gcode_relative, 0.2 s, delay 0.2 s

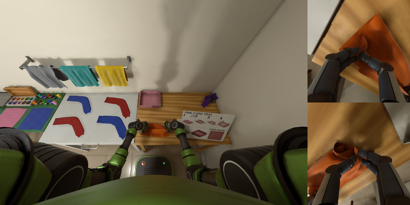R 416 -135 30, 0 0 -100, -65 -76 0, 0, tips 0 -5 142, 12 7 144, -12 6 145. L 413 90 32, 0 0 -100, 59 -81 0, 0, tips 0 9 143, 12 -7 144, -12 -9 145. Base. Head 0 57. Camera 102 0 1020, 54 0 -84, 0 -100 0

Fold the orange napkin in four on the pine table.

T1 G91 G1 X-4.7 Y0.1 Z-2.1
T2 G91 G1 X-2.6 Y0.2 Z-2.0
